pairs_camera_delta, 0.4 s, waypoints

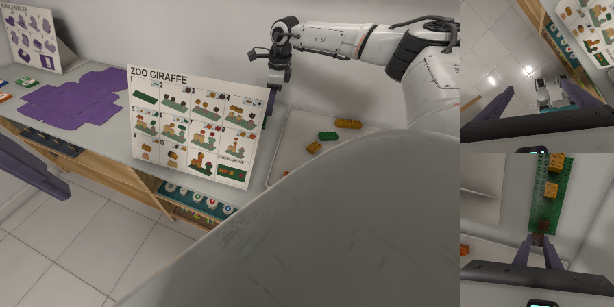R 151 -172 675, 0 63 78, 24 -76 61, 30. L -277 79 198, 0 62 78, 80 -47 37, 128. Base. Head -37 52. Camera 499, 0 -62 -78

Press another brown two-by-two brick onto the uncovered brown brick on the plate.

R: position x=-28 y=-4 z=+30 rotation rx=+0.6 ry=+0.7 rz=+1.4 grip=-10 | L: position x=+0 y=+0 z=+0 | head pan=+0.1 tilt=+0.0
